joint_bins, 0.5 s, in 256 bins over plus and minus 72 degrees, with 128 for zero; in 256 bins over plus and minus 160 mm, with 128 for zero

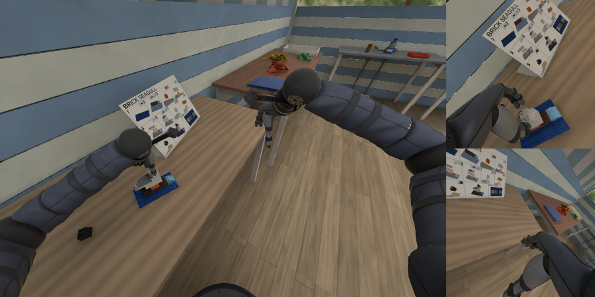R joints 86 50 -68 113 -117 90 -122, 548 -195 242, 0 0 -100, 100 0 0, 96, tips 15 -12 123, 21 106 124, 4 106 125, -13 107 122, -28 104 102. L joints 55 38 -52 115 30 -112 80, 539 212 123, 0 0 -100, -84 -54 0, 39, tips 15 -19 124, 24 -73 125, 6 -73 125, -10 -42 57, -22 -41 52. Torso joints 602. Base. Camera 133 -10 561, 74 -8 -67, -11 -99 0

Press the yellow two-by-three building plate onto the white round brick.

128 128 128 128 128 128 128 255 128 128 128 128 128 128 128 128 128 128 128 128 128 128 128 141 134 120 131 141 128 135 116 128 128 128 128 128 128 128 128 128 128 128 132 128 128 130 128 128 128 128
